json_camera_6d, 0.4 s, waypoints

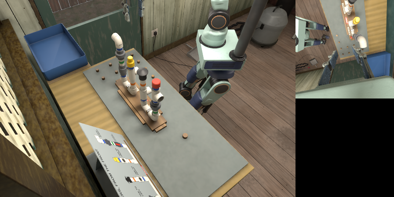R -60 -374 923, 1 61 79, -83 45 -34, 58. Base. Camera 926, -1 -61 -79
{"arm": {"position": [-0.060, -0.374, 0.923], "rotation": [0.563, 0.650, -0.510, -0.826, 0.450, -0.339], "gripper": 0.058}, "base": [0.000, 0.000, 0.000]}

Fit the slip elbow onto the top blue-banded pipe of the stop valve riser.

{"arm": {"position": [-0.057, -0.374, 0.928], "rotation": [0.563, 0.649, -0.512, -0.826, 0.454, -0.333], "gripper": 0.058}, "base": [0.000, 0.000, 0.000]}
